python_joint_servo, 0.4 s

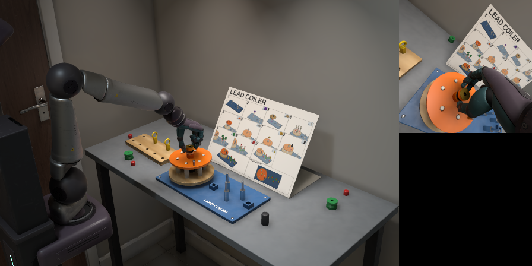R joints 59 9 51 112 -3 27 -8, 510 -59 938, -2 -1 -100, 100 -1 -2, 32, tips 15 23 124, 24 71 125, 6 70 125, -10 40 66, -21 39 59. Torso joints 543. Base. Camera -463 -1225 1733, 59 68 -44, 74 -68 -5
arm.servo_j([1.031, 0.151, 0.893, 1.946, -0.049, 0.475, -0.137])
arm.gripper.move(0.032)
arm.move_thumb(0.015, 0.023, 0.124)
arm.move_index(0.024, 0.071, 0.125)
arm.move_middle(0.006, 0.070, 0.125)
arm.move_ring(-0.010, 0.040, 0.066)
arm.move_little(-0.021, 0.039, 0.059)
torso.move(0.543)
base.move(0.000, 0.000, 0.000)

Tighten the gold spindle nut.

arm.servo_j([1.273, 0.522, 1.196, 1.740, 0.063, 0.822, -1.042])
